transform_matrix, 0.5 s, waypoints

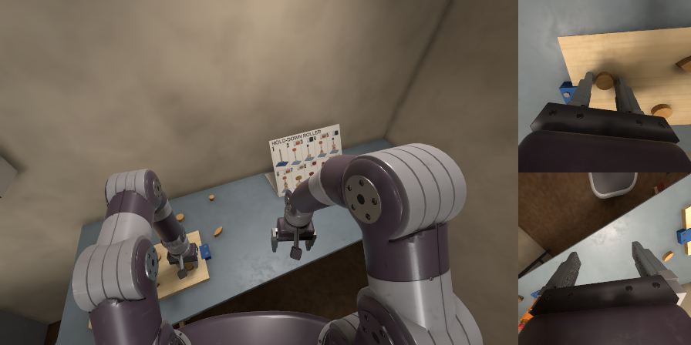R 330 -117 248, 0 0 -100, 0 100 0, 94. L 376 253 34, 0 0 -100, -10 99 0, 42. Base. Camera 25 -3 860, 72 -3 -69, -5 -100 0
right matrix: -1.000 0.000 -0.002 0.330 0.000 1.000 -0.001 -0.117 0.002 -0.001 -1.000 0.248; gripper: 0.094
left matrix: -0.995 -0.101 -0.001 0.376 -0.101 0.995 -0.001 0.253 0.001 0.000 -1.000 0.034; gripper: 0.042
base: 0.000 0.000 0.000

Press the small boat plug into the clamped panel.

right matrix: -1.000 0.000 -0.001 0.330 0.000 1.000 0.000 -0.117 0.001 0.000 -1.000 0.248
left matrix: -0.996 -0.093 -0.004 0.377 -0.093 0.996 -0.002 0.252 0.005 -0.001 -1.000 0.050; gripper: 0.039
